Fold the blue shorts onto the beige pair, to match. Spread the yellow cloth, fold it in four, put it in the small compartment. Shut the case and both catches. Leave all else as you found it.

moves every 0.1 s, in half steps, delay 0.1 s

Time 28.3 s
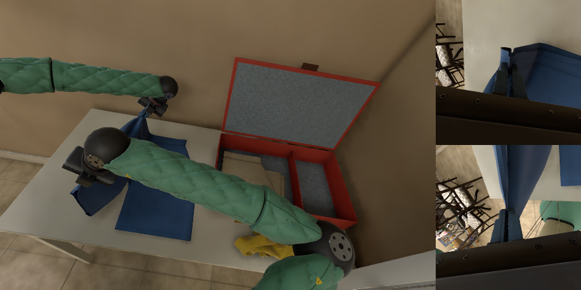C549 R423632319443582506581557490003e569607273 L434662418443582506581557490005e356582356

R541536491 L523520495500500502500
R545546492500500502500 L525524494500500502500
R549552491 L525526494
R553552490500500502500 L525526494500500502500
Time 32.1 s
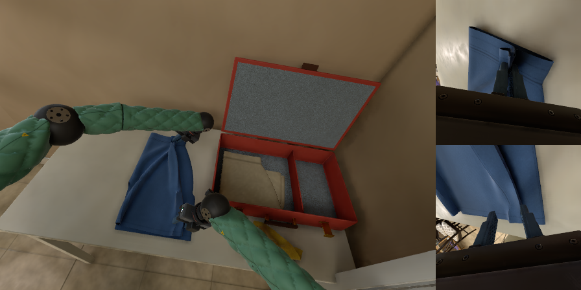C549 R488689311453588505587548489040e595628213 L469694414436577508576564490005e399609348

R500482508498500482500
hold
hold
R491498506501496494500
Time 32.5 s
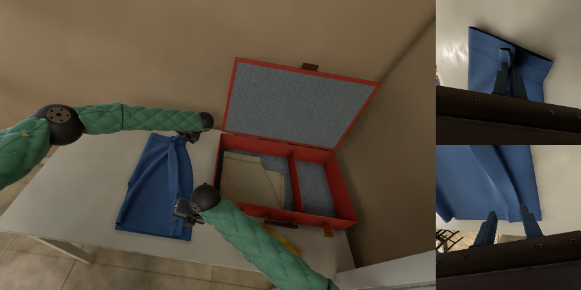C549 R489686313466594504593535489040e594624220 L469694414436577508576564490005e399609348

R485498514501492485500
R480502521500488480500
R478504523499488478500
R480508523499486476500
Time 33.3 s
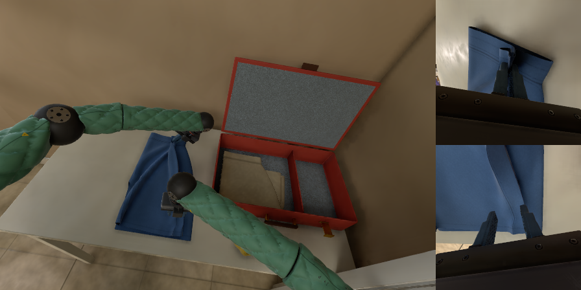C549 R484689320491600500600509504040e586624242 L469694414436577508576564490005e399609348

R495520503500494492500
R498524500
R498526498
R496524499
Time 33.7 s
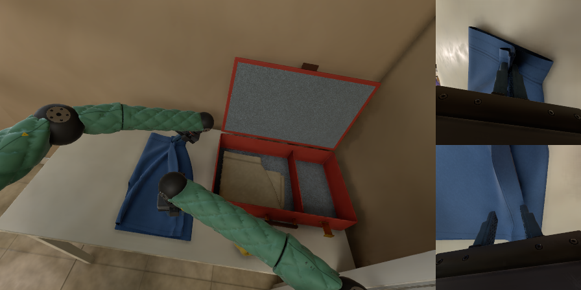C549 R483693322500600500600500510040e584625248 L469694414436577508576564490005e399609348

R496520499
R496512501
hold
hold
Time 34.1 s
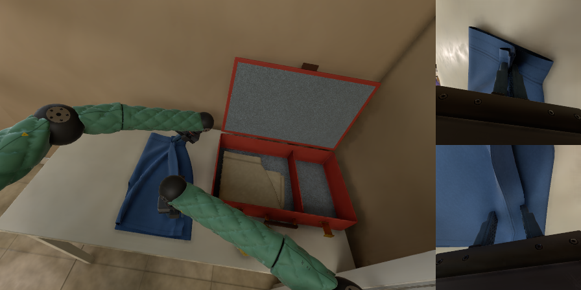C549 R483698322500600500600500510040e583627248 L469694414436577508576564490005e399609348

hold
R498498498500500500490
R498498498500500500490
R498498498500500500490
R498498498502500500490
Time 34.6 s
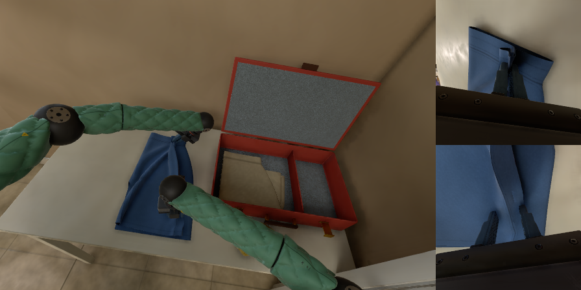C549 R483698322500600500600500510030e583627248 L469694414436577508576564490005e399609348

R498498498502500500490
R498498498500500500490
R498498498500500498490
R500498498500500498490
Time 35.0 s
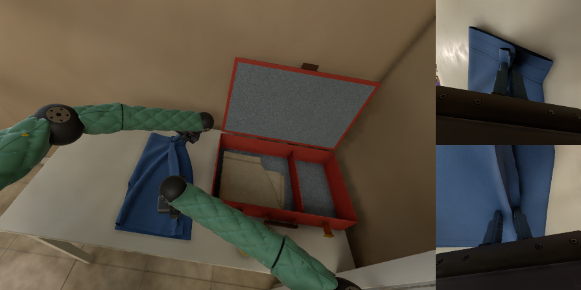C549 R483698322500600500600500510020e583627248 L469694414436577508576564490005e399609348

R498498498500500500490
R498498498500500500494
R498498498500500500495
hold
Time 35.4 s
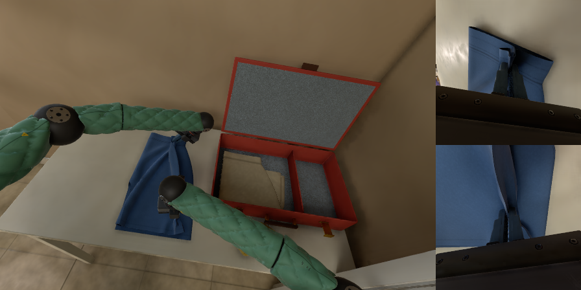C549 R483698322500600500600500510004e583627248 L469694414436577508576564490005e399609348

hold
hold
R500498498500500500490
hold
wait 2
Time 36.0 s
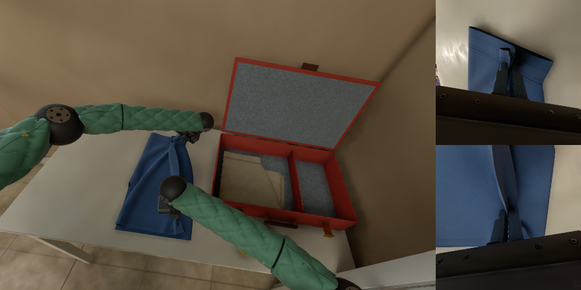C549 R483698322500600500600500510004e583627248 L469694414436577508576564490005e399609348

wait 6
L500496498500498500535
hold
R498496498 L502492498500500498500
R498494498 L502488500501500496500
R500492500500502498500 L503484497
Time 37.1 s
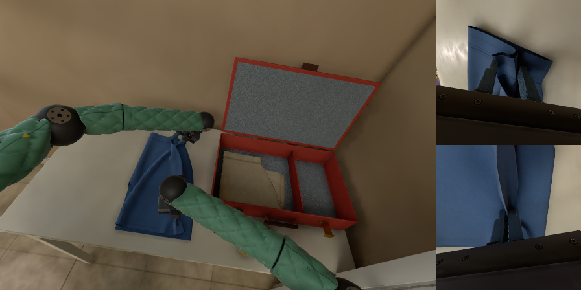C549 R483698322500600500600500510004e583627248 L469693414437577507576564491040e400609348

R500492500500502500500 L503484495499498496500
R500488498501502506500 L505478495498500490500
R500484498501504514500 L505474495498500482500
R503476497502504518500e519496465 L507466492499500476500e477486509
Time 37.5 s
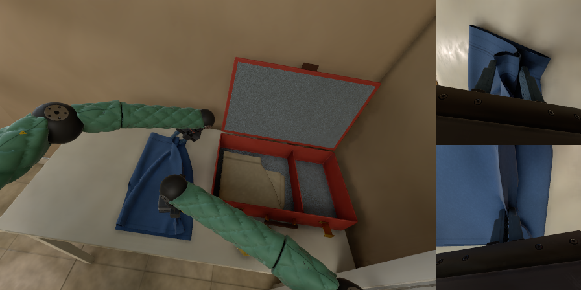C549 R483696322499600500600501508004e584627247 L471690414440580507579560491040e398607348

R506470499502504520500 L508458490496500474500e473480508
R510464498502506520500 L506450489496500474500
R509466496500506520500 L505448487497500476500
R509468496502504518500 L504452489498500480500
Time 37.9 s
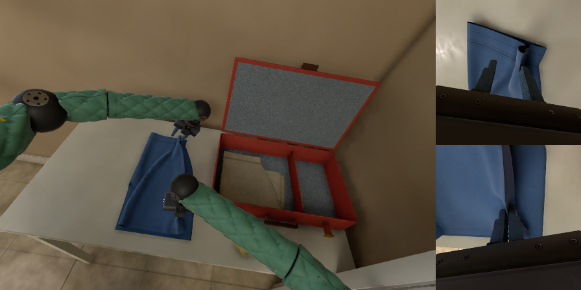C549 R485691322485599502599515505004e588625239 L473683412455589505588546490040e388600352

R510470498501504514500 L504458491499498484500
R506480499500502508500 L503472493498498490500
hold
hold
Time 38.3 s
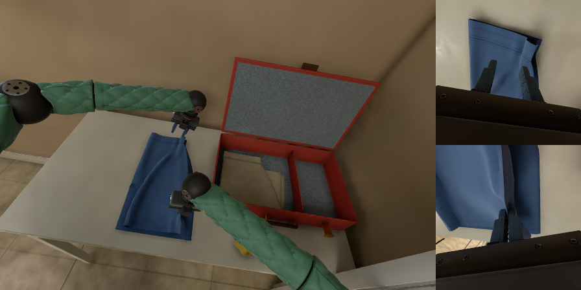C549 R487686321475597503597525502004e591624232 L474674410465594504593535490040e380596354

hold
hold
hold
hold
R498506498501500494500
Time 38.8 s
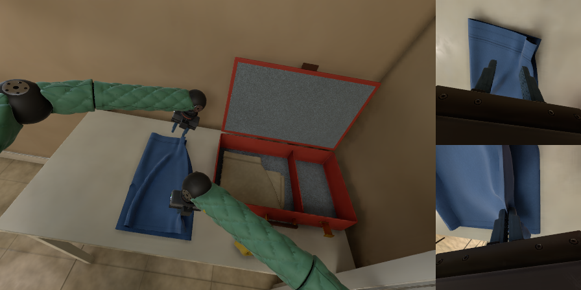C549 R487686322475597503597525503004e591624232 L474674410465594504593535490040e380596354

R498516498499500488500
R496524499499500484500
R496526499498500480500
R498528498497500478500
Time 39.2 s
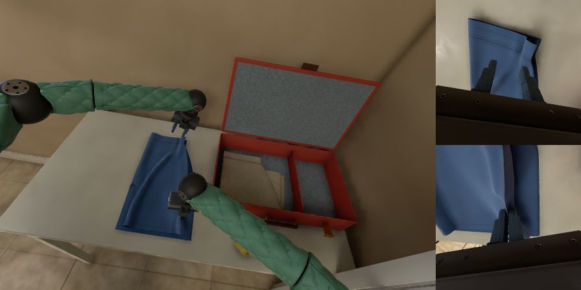C549 R487690322483599502599517503004e588625237 L474674410465594504593535490040e380596354

R498528498499500478500
R498526498500500482500
R495520497499500486500
R498510498498502490500
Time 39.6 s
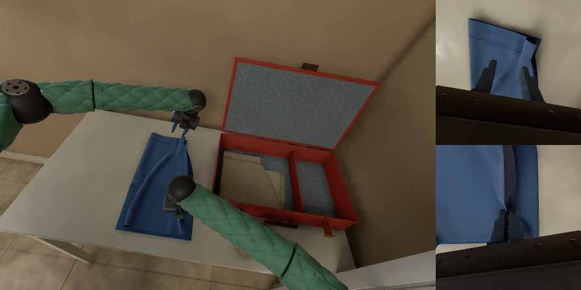C549 R487696321497600501600503503004e586626243 L474674410465594504593535490040e380596354

hold
hold
hold
R498498498502500500510
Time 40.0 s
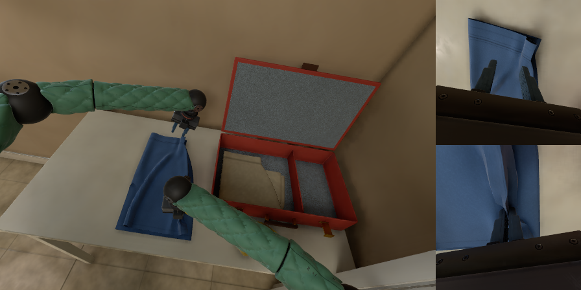C549 R487697321500600500600500502004e585626244 L474674410465594504593535490040e380596354

hold
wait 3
R498496498
hold
R498492498
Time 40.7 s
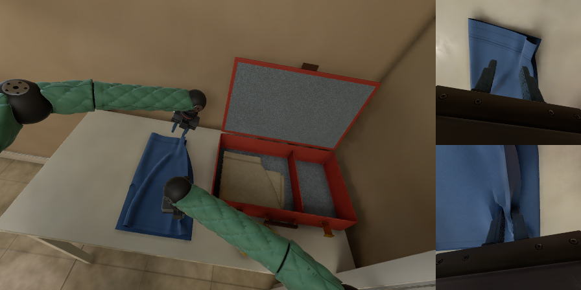C549 R487697321500600501600500502014e585626244 L474674410465594504593535490040e380596354

R498486498
R498484498
R498484498
R498488498
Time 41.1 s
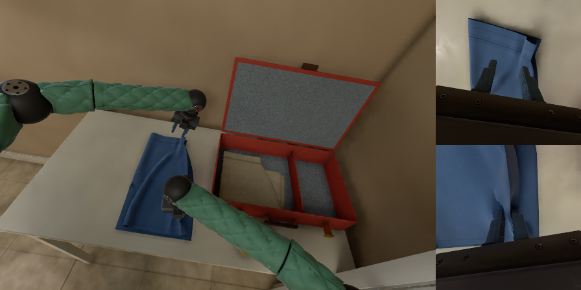C549 R487695321500600501600500502014e585626244 L474674410465594504593535490040e380596354

hold
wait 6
R498496500500498500493
R498496500500498500493
R498498498500500500493
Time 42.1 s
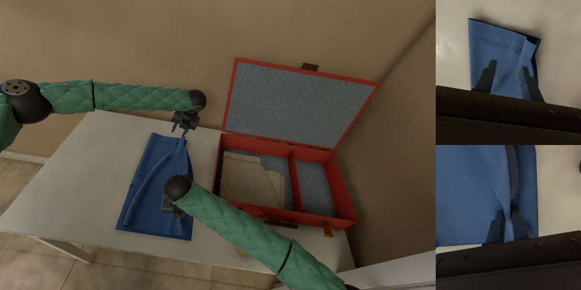C549 R487694321500600501600500502014e585625244 L474674410465594504593535490040e380596354

R498498498500500500495
hold
hold
hold
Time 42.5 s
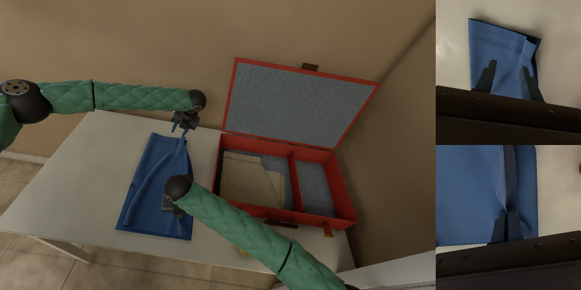C549 R487694322500600501600500503003e585625244 L474674410465594504593535490040e380596354

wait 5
R498496498500502502500 L488496482499500496506
R498496498499502504500 L478494466499502494500
R496496499499500506500 L469492454500500492500e459498509
R496496499501500506500e503502495 L468492448500500492500e457496508
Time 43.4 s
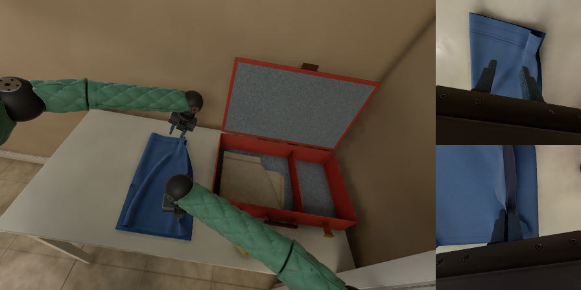C549 R487694322497600500600503502003e586626243 L471674405469595504594531489046e372594355

R500498498501502506500 L467494444498500492500e452500506
R500496498502502508500 L466494438498500490500
R500498498500500508500 L465496432498500490500
R498496498500500508500 L461496427497500488500
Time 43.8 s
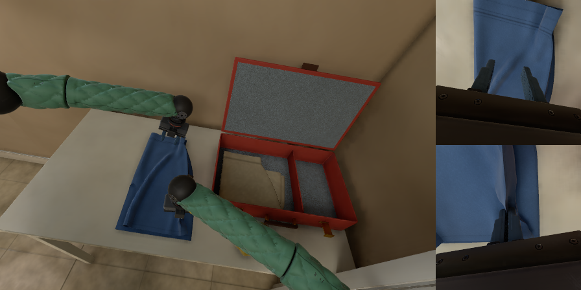C549 R487694321493600501600507501003e587625241 L465673394474597504596526489046e362592356

R498496498500500508500 L463496424497500488500e441506503
R498496498502502510500 L464496422497500488500e447506501
R498498500502502510500 L467498417497500488500e451510501
R500498500500502510500 L468500413497500488500e447514499
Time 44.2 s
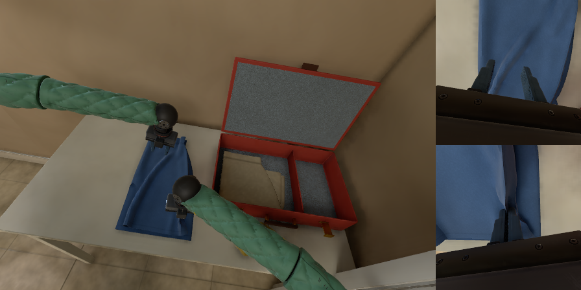C549 R487694321486599502599514501003e588626238 L458673378482598503598518488046e347592357

R498498498500500510500 L468500409497500488500e451516499
R498496498500500510500 L469500406496500491500e456510497
R498496498502502510500 L471502404496500493500
R498496500502502510500 L471504404498500492500
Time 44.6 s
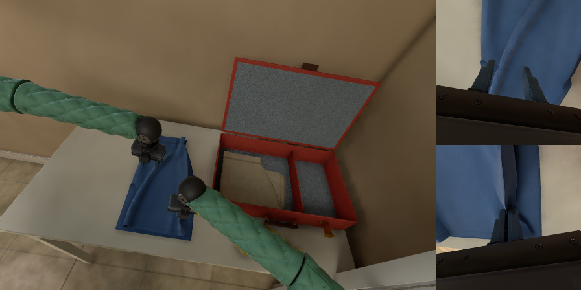C549 R487694321480598502598520500003e589627235 L452674360490599502599510488046e335592356

R498498498500502510500 L470508402498500492500
R498498498500500510500 L472510408498500490500e473518498
R498496498502500508500 L474510418496500493500e479516498
R498496500502500508500 L476510428496500493500e483516498
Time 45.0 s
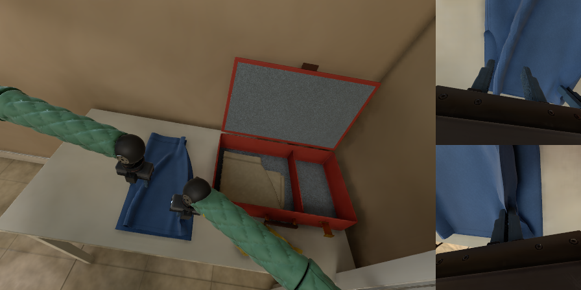C549 R487694321473596503596527500003e590628231 L446676340496600501599504488046e327594356

R498498498500502508500 L479514435498500492500
R498496498500502508500 L484514446
R498496498502500508500 L488520456
R498496498502500508500 L492528465
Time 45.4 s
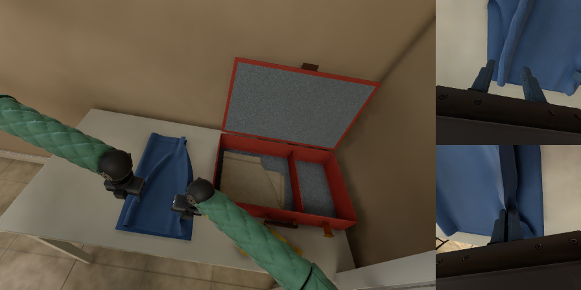C549 R487694321467594504594533499003e591628228 L443680327500600501599500488046e323598355

R500496498501500506500 L496532472
R498496498501500506500 L497530478500500498500
L497518484
hold
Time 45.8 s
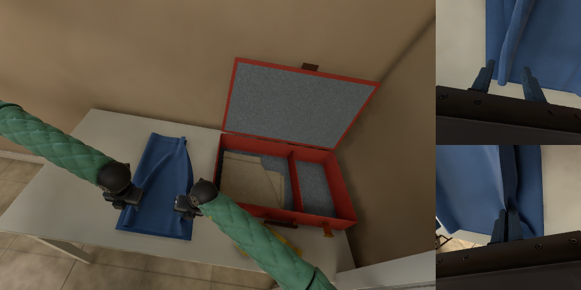C549 R487694321463593504593537499003e592629227 L442686322500600500599500488046e324601355

hold
hold
L498510500e504508501
L498522500e509514504
L500530498498498500500e512520499
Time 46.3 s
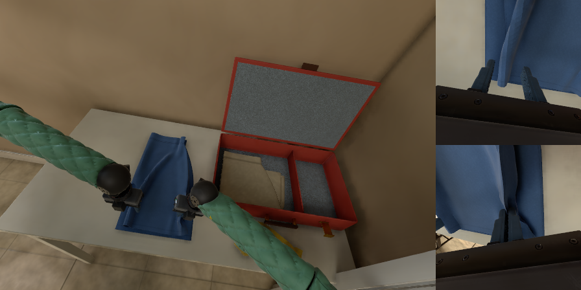C549 R487694321463593504593537499003e592629226 L442688322501600500599500488046e324602355

L500532498
R498500498 L500534498
L500524500
L498516498
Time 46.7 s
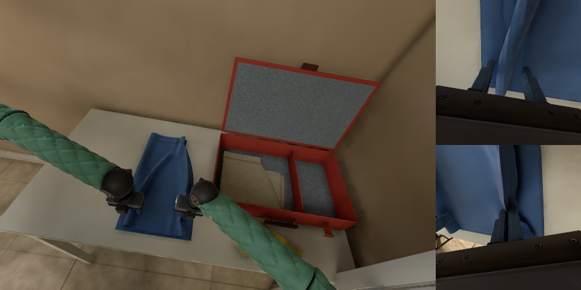C549 R487694322463593504593537499003e592630226 L443694322500600499599500489046e325606356

L498504498
hold
hold
L498498498500500502460
L498498498500500502460
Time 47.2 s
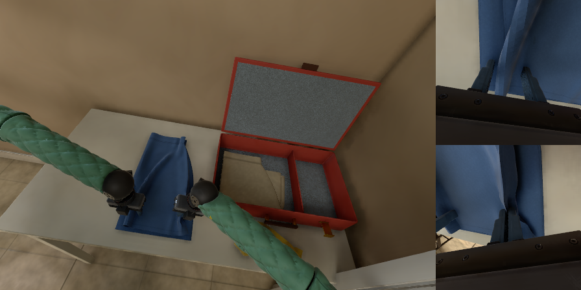C549 R487694321463593504593537499003e592630226 L442696322500600499599500489046e326607356

L500498498500500500460
L498496498500500498470
hold
hold
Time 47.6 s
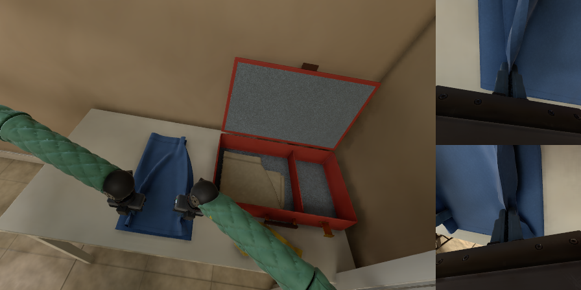C549 R487694322463593504593537499003e592630226 L442696322500600499599500489003e326607356

hold
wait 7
R492494500 L496492499
R485490499 L494486499502500500500
R479486498 L489482498
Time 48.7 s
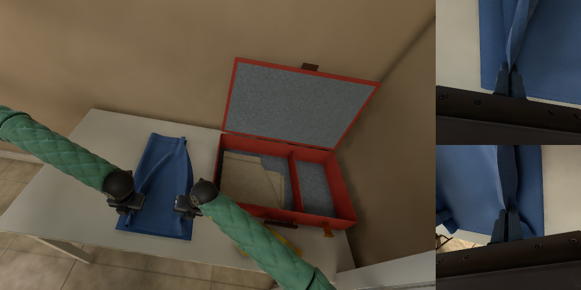C549 R487693322463593504593537499003e592630227 L442696322500600499599500489003e325607356

R477486499 L487484497
R476490501 L483488498
R476494501 L479492498500500502500
R476496501 L475498499
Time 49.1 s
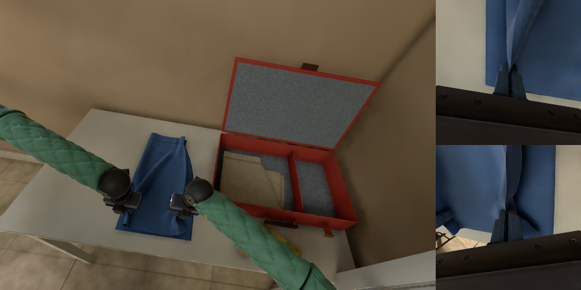C549 R482692322463593504593537499003e591630230 L440693322500600500599500489003e323605355

R475498499 L473500498
R477500499 L471504498
R479500498 L471506498e477502497
R484500500 L473510500
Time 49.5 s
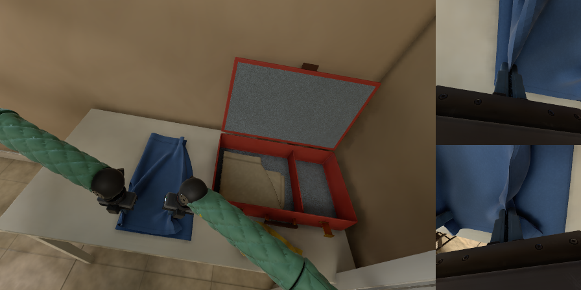C549 R478692322463593504593537499003e589631233 L435693322499600500599501489003e318606354

R485502499 L477508499
L484508500
L494500499
hold
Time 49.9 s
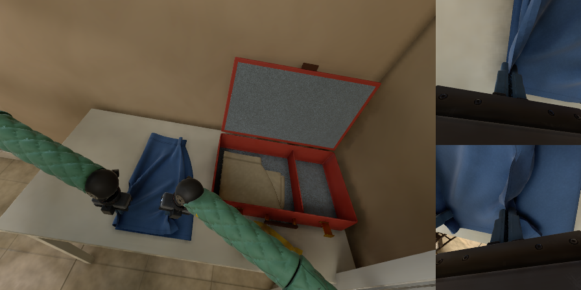C549 R475692322463593504593537499003e588631235 L431696322499600500599501489003e314606353

hold
hold
L496496499500500498537
hold
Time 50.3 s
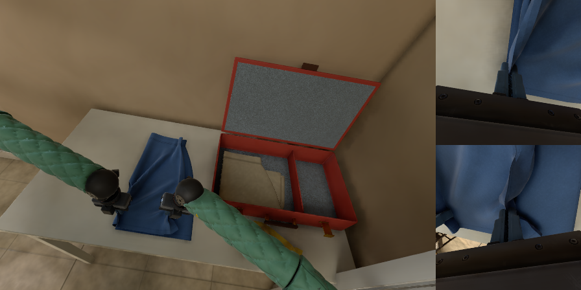C549 R475692322463593504593537499003e588631235 L431695322499600500599501489003e314606353

L498492498
L498488498
R500496500500498502500 L498484498
L498482500
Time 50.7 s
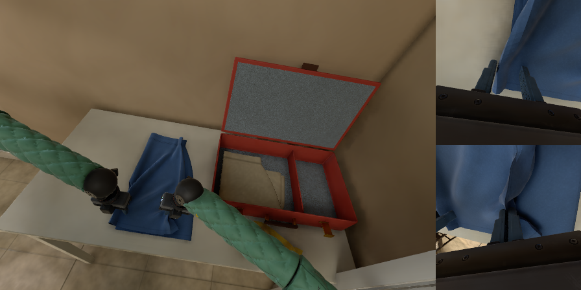C549 R475692322463593504593537500003e588631235 L430694322500600500599500489040e313605353

R504496499501500504500 L497472503
R507498496501500506500 L497462505
R515498495502500508500 L497454507
R520498496502500508500 L498454509e491476498
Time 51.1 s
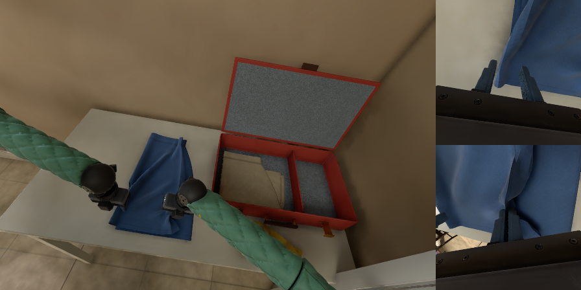C549 R477692322460591504591540501003e589632233 L430688323500600500599500489040e312603353

R522496497500502508500e508498480 L496460509e494476499
R520496498500500508500 L498470509
R522494497502500510500 L498476509
R521500495500502510500 L497482507
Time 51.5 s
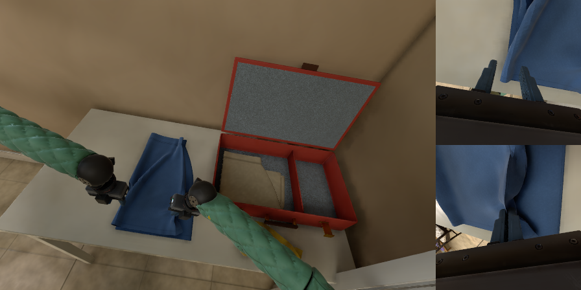C549 R482692321454589505589546500003e591631227 L430681325500600500599500489040e311597352

R523498495500502510500 L497482507
R523498495500500510500 L497484505
R526496496500500510500 L497488505
R526496496500502508500 L497492505
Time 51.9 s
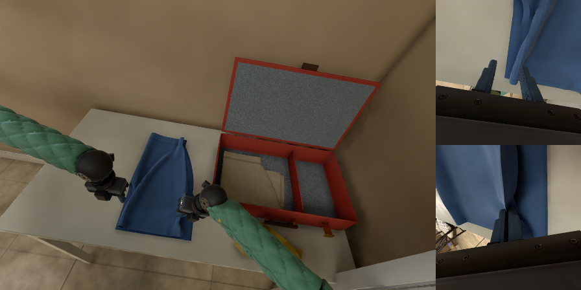C549 R488692321447585506585553500003e594631218 L430677327500600500599500489040e309596352

R525498494502502508500 L497494505
R521498495502500508500
R514496497 L498496500
R504496499
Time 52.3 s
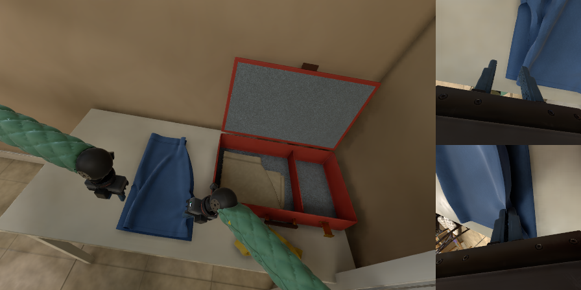C549 R492692320443582506582557500003e595631214 L430677328500600500599500489040e309596351

hold
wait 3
R500496498500500500513
hold
R498498498
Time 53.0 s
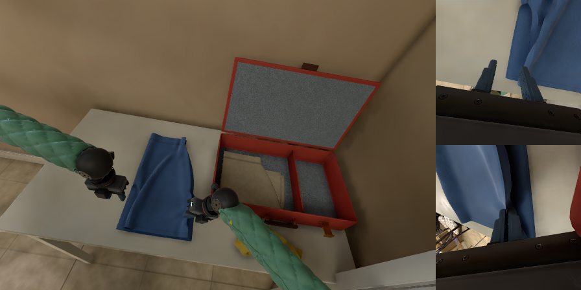C549 R493692320443582506582557500003e595631213 L430677328500600500599500489040e309595351

hold
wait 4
R498496498
R500494498
R502492498
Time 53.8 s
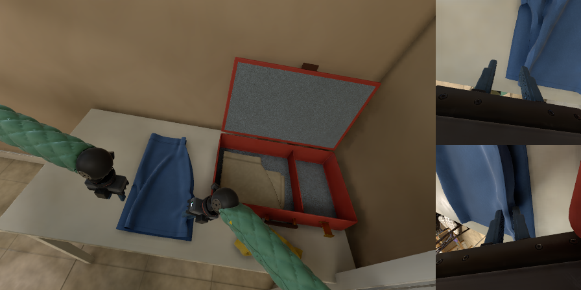C549 R493692320443582506582557500016e595631213 L430677328500600500599500489040e309595351

R504490499
hold
R500494498
hold
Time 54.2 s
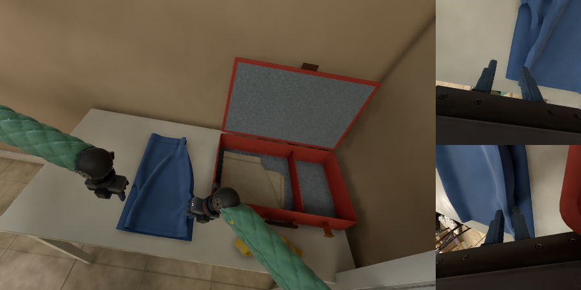C549 R493691320443582506582557500016e595631212 L430677328500600500599500489040e309595351

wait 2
R500494500
R502492500
R502492498
hold
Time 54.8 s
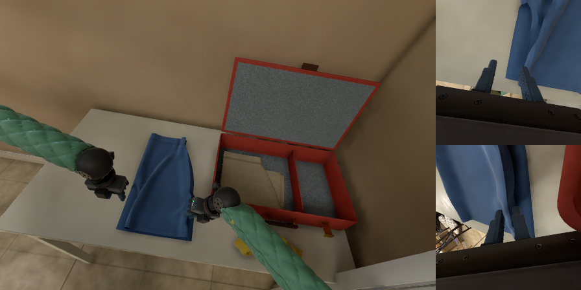C549 R494691320443582506582557500016e595630212 L430677328500600500599500489040e309595351

hold
hold
R498498500500500500484
hold
R498496498
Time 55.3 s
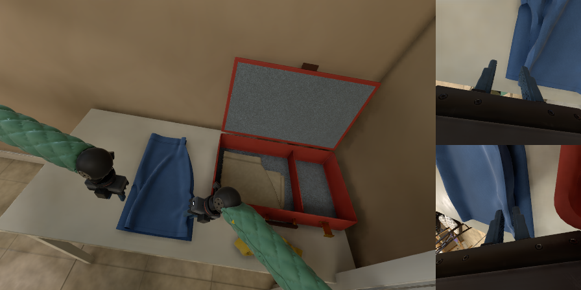C549 R494690320443582506582558500016e595630212 L430677328500600500599500489040e309595351

hold
hold
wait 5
R496498499 L513502493
L530510485
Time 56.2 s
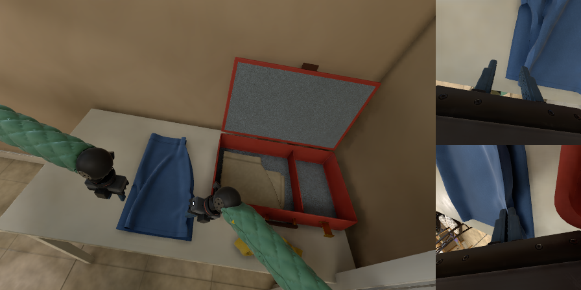C549 R494690320443582506582558500002e595630212 L430677328500600500599500489040e309595351

R496498499 L543516480
R494498499500502498500 L545522480e557518516
R491500498 L541526481e558516514
R491498498 L535530482
